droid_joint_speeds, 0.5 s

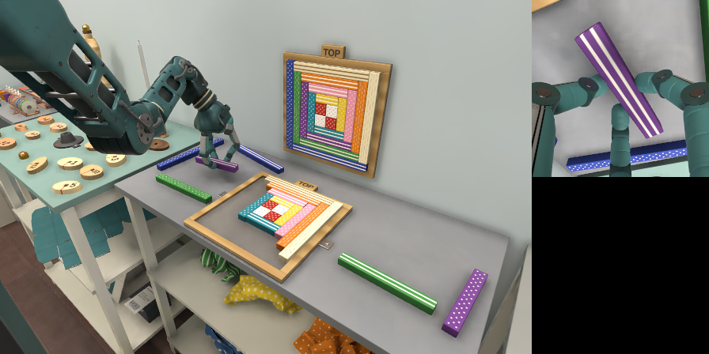R joints -59 28 75 -39 -93 -106, 382 366 53, 0 0 -100, -94 35 0, 27, tips 0 -21 152, 21 12 152, -18 11 152. Torso joints 708. Base. Camera 215 -421 472, 31 80 -52, 93 -38 -3

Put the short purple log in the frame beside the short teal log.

[0.36, -0.59, 0.93, 0.02, -0.16, -0.35, 0.92, 0.000, 0.006, -0.002, -0.008, -0.005, -0.003, 0.008, -0.004, -0.003, 0.000, 0.000, 0.000, 0.000]
